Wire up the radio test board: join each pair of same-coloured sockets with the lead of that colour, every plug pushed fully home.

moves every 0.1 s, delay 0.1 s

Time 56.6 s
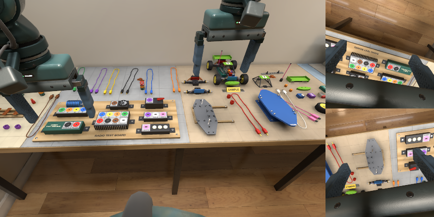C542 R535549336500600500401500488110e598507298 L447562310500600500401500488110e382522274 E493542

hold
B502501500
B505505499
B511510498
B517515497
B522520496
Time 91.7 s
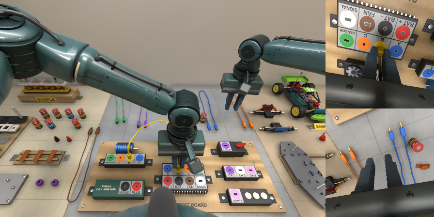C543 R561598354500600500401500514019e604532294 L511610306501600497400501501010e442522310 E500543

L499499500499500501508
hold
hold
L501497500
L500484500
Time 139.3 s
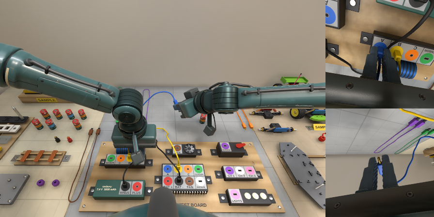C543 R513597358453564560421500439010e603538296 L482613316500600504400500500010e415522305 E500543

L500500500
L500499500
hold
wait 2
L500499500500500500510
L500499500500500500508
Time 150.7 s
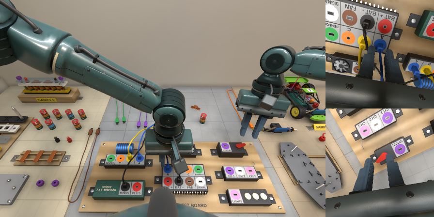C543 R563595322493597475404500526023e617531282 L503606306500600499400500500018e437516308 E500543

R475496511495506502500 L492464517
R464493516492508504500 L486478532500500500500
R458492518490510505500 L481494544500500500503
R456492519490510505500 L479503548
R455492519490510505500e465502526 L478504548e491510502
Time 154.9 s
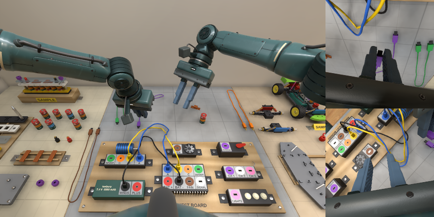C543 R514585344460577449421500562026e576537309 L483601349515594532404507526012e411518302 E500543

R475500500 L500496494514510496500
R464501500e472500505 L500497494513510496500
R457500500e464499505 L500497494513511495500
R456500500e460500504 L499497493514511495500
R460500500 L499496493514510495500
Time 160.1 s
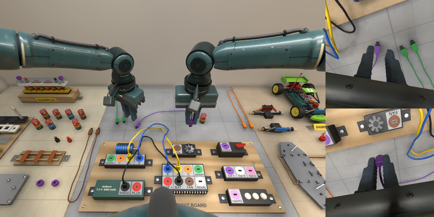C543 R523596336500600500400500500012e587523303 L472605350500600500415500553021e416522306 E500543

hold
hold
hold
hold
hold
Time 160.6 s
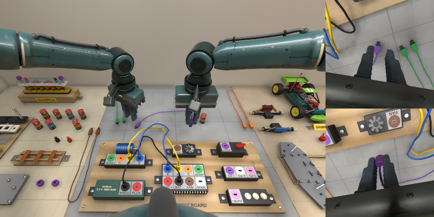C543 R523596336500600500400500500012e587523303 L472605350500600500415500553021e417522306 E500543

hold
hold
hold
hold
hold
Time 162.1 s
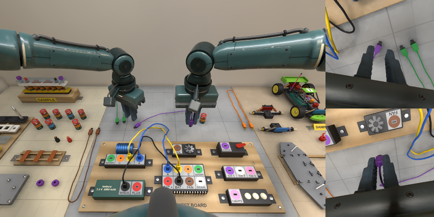C543 R523596336500600500400500500012e587523303 L472605350500600500416500554021e417524306 E500543

L502532506500507500500e510519506
L501526504
L500518502
L500509500
L500504500
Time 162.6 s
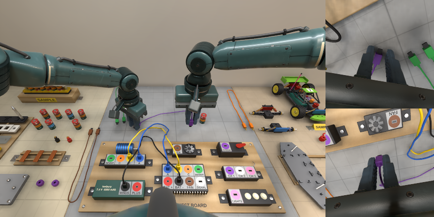C543 R523596336500600500400500500012e586522303 L473622353500600499422500562021e422533309 E500543

hold
hold
L500500499500501500479
hold
hold
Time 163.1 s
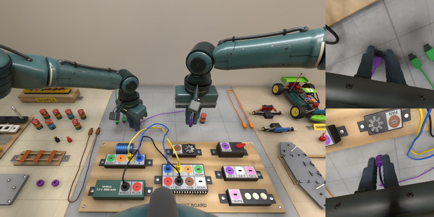C543 R523596336500600500400500500012e586522303 L473623353500600500422500562017e422534309 E500543

hold
hold
hold
R513496495 L501486500
R527492489 L502472500501500499500
R539493484 L504462497504500497500
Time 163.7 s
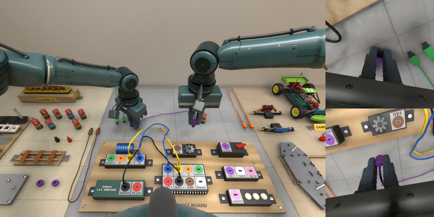C543 R527595335500600500400500500012e589521302 L473619353500600500422500563012e421532308 E500543

R546498482 L506460494507499495500e482472489
R546505482 L508468493511499492500e479474487
R541510484 L510480492513500490500e478483487
R528515489 L511488491513500489500e480489488
R515516494 L511492491513500489500
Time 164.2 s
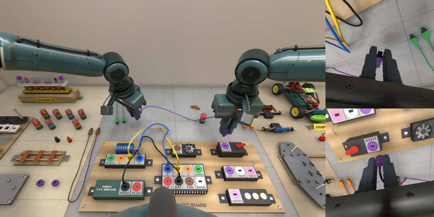C543 R549597326499600500400499500012e609523289 L477603349514597518422499562012e411520303 E500543

R506511497 L511494492513500489500
L511494491513500489500
R500500500 L511495490513500490500
L510496490513500490500
L510497490514500489500
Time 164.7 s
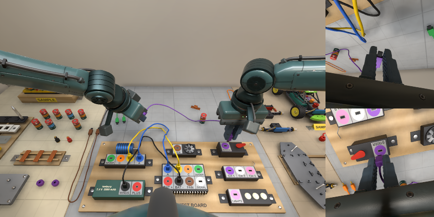C543 R552601325500600500400500500012e612525286 L483599344532585541422500562012e402518298 E500543

L510496491514500489500
L509495492514500490500
L508495492512500491500
L505497495508499494500
hold
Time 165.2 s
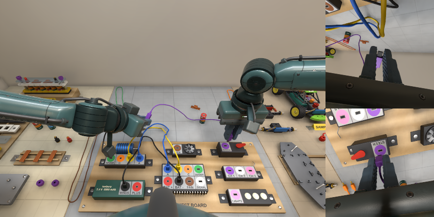C543 R552601325500600500400500500012e612525286 L488597339547566559422500562012e393532294 E500543

hold
hold
R499506500
R499513501
R500515501
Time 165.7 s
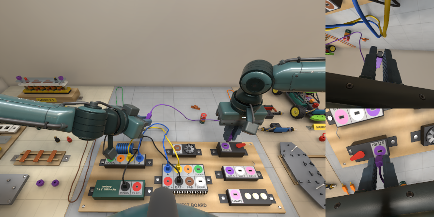C543 R551603325500600500400500500012e612525287 L488597339547565560421500562012e392534294 E500543

R500514500e496502504
R500512500 Le502497501
R500509500
R500506500
hold
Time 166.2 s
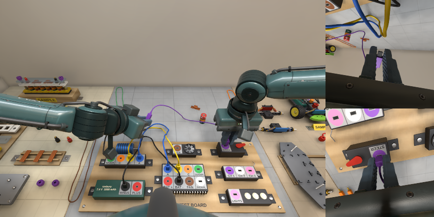C543 R551608325500600500400500500012e611527288 L488597339547565560421500562012e393534294 E500543

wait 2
R500507500
R500510500
R500512500
R500513500
R500513500
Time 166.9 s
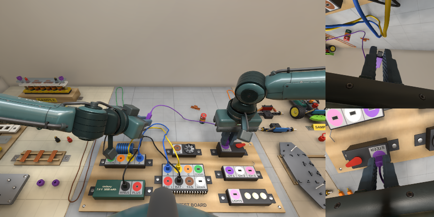C543 R551609325500600500400500500012e611527289 L488597339547564560421500562012e393534294 E500543

hold
hold
R500504501
R500500500
hold
hold
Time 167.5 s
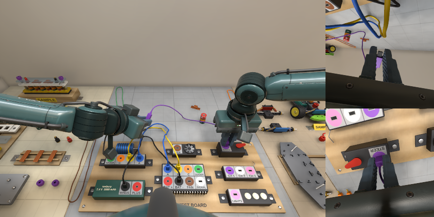C543 R551609325500600500400500500012e611528288 L488597339547565560421500562012e393534294 E500543

R500499501
hold
R500499501500500500510
R500499500500500500508
hold
hold
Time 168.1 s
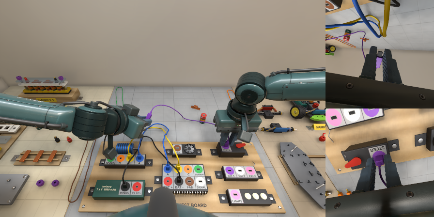C543 R551609325500600499400500500017e611528288 L488597339547565560421500562012e393534294 E500543

R500498500
R500486500
R499472500499501500500
R494465501495505502500
R487465503491509503500
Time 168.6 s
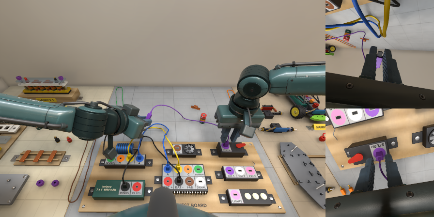C543 R551603325500600499400500501020e611525287 L488597339547565560421500562012e393534294 E500543

R474472508488511504500e478489517
R464481513487512504506
R458484516487513504500
R456486516487513505500
R454486517487512505500
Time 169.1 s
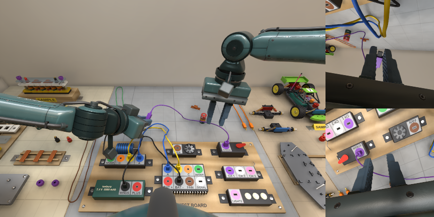C543 R536589330490597478403495522026e599521296 L488597339547565560421500562012e393534294 E500543

R455486517487512505500e459505521
R455486517487513505500e458505518
R455485518488513505500e456508516
R454486517488512504500e453511513
R455490515488512504500e453513510
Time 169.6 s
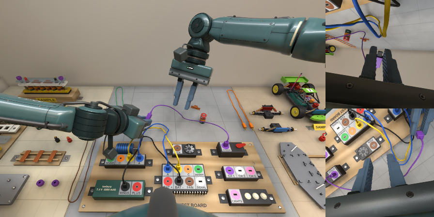C543 R511580340474587459411495546026e575525308 L488597339547565560421500562012e393534294 E500543

R458502507489511504500e461515506
R464514499492509504500
R476519494496506502500
R487518492498503501500
R495511494
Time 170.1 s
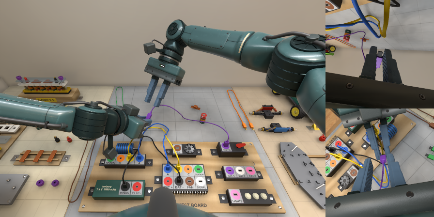C543 R490583342461577450421500561026e558533311 L488597339547565560421500562012e393534294 E500543

hold
hold
hold
hold
R501510502
R501520503
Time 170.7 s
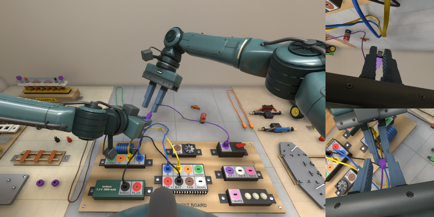C543 R489585341460576449422500562026e558535311 L488597339547565560421500562012e393534294 E500543

R499520500
R497514498
R498508498
R499504499
hold
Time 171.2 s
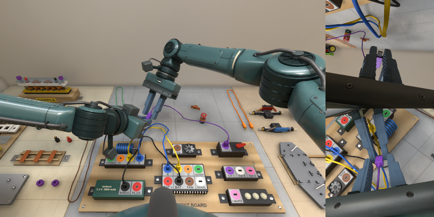C543 R489594341460576449422500562026e557540311 L488597339547565560421500562012e393534294 E500543

hold
R500500500500500500474
hold
hold
hold
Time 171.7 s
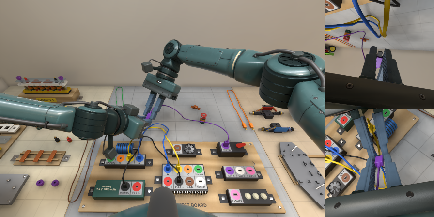C543 R489594341460576449422500562013e557540311 L488597339547565560421500562012e393534294 E500543

hold
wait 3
L500500500500501500513
hold
L500500500500500500500
hold
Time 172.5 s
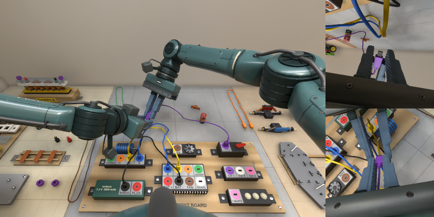C543 R489594341460576449422500562012e557540311 L488597339547565560422500562025e393533294 E500543

hold
hold
R513496501502498499500 L491497492497498500500
R527493501505495498500 L481495485494496501500
R538495492509491497500e537481496 L477496486491493502500
R542499480512488496500e546474492 L476498490487491503500
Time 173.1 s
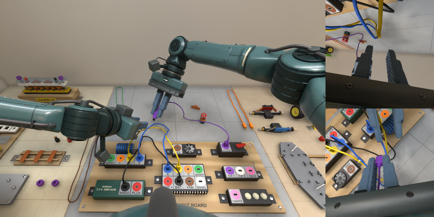C543 R496592341464580452418498558012e562538311 L483596335544569558419503558025e390532291 E500543

R544501474513488495500 L477500492485490503500
R543502472513488495500 L478500494486490503500e496482492
R542503472513487495500 L478501495486490503500e498484493
R543502472513487495500 L478500495485489503500
R543501471512487495500 L479501494485489503500
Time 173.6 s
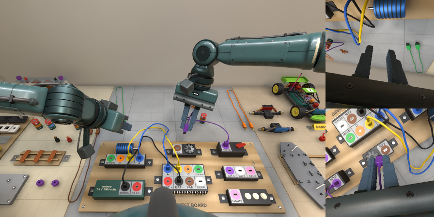C543 R520593326481593468407494536012e587525304 L470596331530585544409511540025e386523286 E500543

R542502471512487495500 L479501495485490503500
R540504473512487495500 L479500495485490503500
R540506474513487495500e533493470 L479500495486490503500
R537513476512488495500 L480500495486490503500
R531520479511489496500 L480500494485490503500
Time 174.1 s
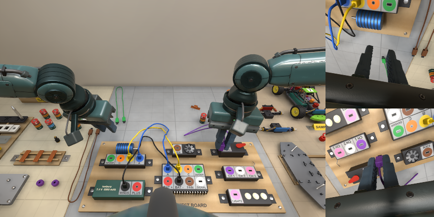C543 R542596311495599490401496511012e608520288 L458596328517596524402514517025e385519283 E500543

R521523486508492497500 L479500494485489503500e501496499
R510521493504496498500 L480500495486489503500
R504513498501498499500 L480500495486490503500
L480500494485490503500
R500500500 L480499494485490503500
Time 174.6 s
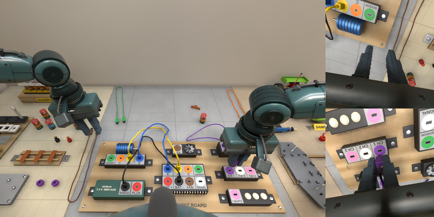C543 R550605305500600500400500500012e616524281 L447596325510600499401510494025e384518282 E500543

L480499494486490503500
L481499494486490503500
L483499495487492503500e499508502
L490499497492495502500e499508502
L497500499
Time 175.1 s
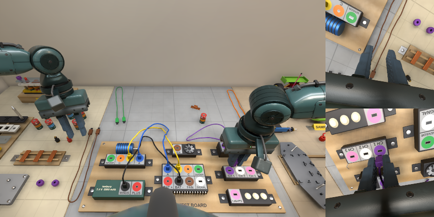C543 R550605305499600499400500500012e616524281 L437595322507597475403500475025e384521282 E500543

hold
hold
R500506500
R500512500
R500514499 L500500500
R499513500501500500500
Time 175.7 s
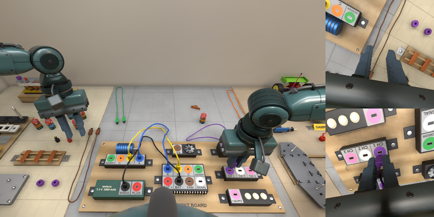C543 R550608305500600499400500500012e616526282 L437595322507596474403500474025e384522282 E500543

R499511500
R500509500
hold
hold
R500504500
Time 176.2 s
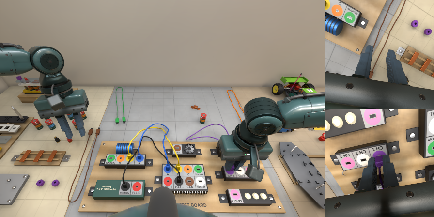C543 R550612305500600500400500500012e615528284 L437595322507597475403500475025e384522282 E500543

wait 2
R500507500
R500509500
R500511500
R500510500
R500509500
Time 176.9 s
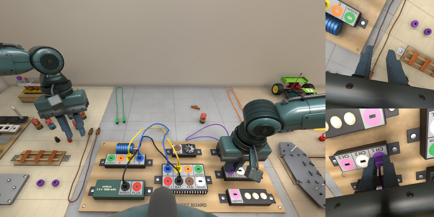C543 R550613305500600500400500500012e615528284 L437595322507597475403500475025e384522283 E500543

hold
hold
R500504500
R500500500e498496501
R500499500e498496501
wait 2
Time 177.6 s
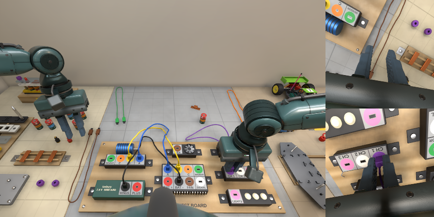C543 R550614305500600500400500500012e615528284 L437595322507596475403500475025e384522282 E500543

R500499500500500500510
R500499500500500500508
hold
hold
R500493501 L503497503498498499500
R500481501 L508491507494493497500
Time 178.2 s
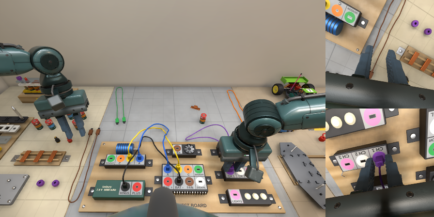C543 R550613305500600500400500500020e615528284 L437595322507596475403500475025e384522282 E500543

R504473505 L513486511491490495500
R509471514 L515484512489490495500
R516479525 L516483512489489495500
R522493533 L516483513489489494500
R525503538 L515483513489489494500
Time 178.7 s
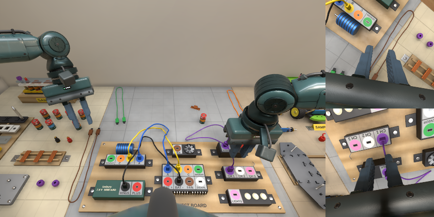C543 R554601312500600500400500500020e618524279 L444588328519590461409502458025e390522289 E500543

R525508539e497502504 L515483513489489494500
R525509539 L515485512490490495500
R525508540 L513486511491491496500
R525508540 L509490508494493497500
R525509539 L504496504497497498500
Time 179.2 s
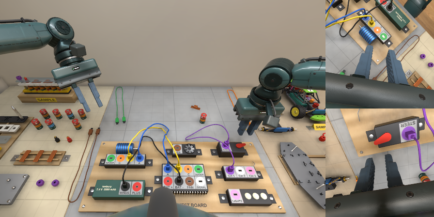C543 R568604333499600500400499500020e616526281 L452578335537578450419500441025e397523296 E500543

R523512536
R521515533e487508516
R516517526
R510517516
R505513507
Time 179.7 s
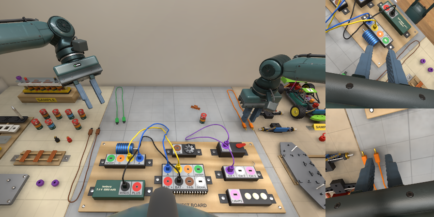C543 R580611352500600500400500500020e611530289 L453577336539576449421500439025e398524296 E500543

R502506503
hold
hold
hold
R501510496
R501519493
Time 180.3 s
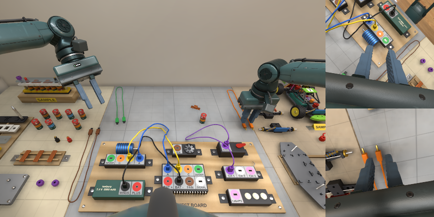C543 R581615354500600500400500500020e610532290 L453577336539576449421500439025e398524296 E500543

R501521494499500500500
R500516497
R499509499
R500504500
hold
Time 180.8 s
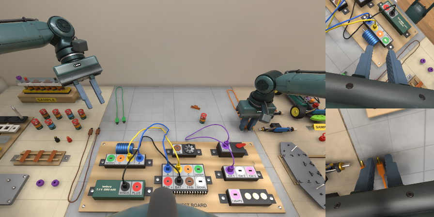C543 R581623351500600500400500500020e610536290 L453577335539576449421500439025e398524296 E500543

L500500500
R500501500500500500480
hold
hold
hold
hold
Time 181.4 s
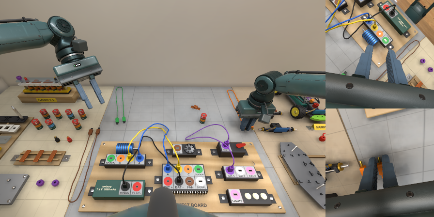C543 R581623351500600500400500500010e610536290 L453577335539576449421500439025e398524296 E500543

hold
R501486501
R501469503501501500500e504484495
R498454514504500503500e502481497
R497448525506500505500e499483499
R496449537506500505500e490486507
